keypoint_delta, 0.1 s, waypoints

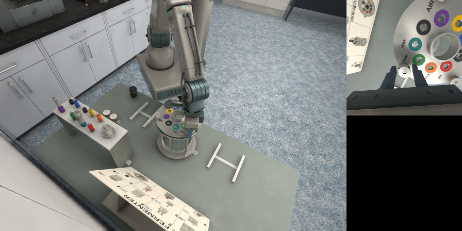R 82 601 416, 0 100 0, 6 0 100, 37. Base. Camera 840, 2 77 64, 100 -3 0

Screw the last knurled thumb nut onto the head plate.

R500500500528500506473500495 B500500501
